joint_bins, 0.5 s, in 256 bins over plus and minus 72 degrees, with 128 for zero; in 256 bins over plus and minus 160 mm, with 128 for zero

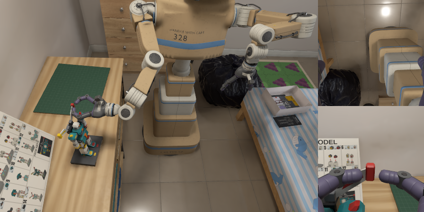R joints 70 -18 77 49 35 63 47, 481 -565 1059, -15 -99 0, -99 15 0, 20, tips 0 -19 130, 0 18 131. L joints 114 32 -100 117 -84 19 -96, 346 222 1026, 0 0 -100, 0 -100 0, 126, tips 0 75 146, 0 -74 147. Torso joints 528. Base. Camera 1043 -271 1784, -61 9 -79, 6 100 7

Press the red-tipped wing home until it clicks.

131 123 127 131 130 130 127 40 128 128 128 128 128 128 128 128 128 128 128 128 128 255 128 128 128 128 128 128 128 128 128 128
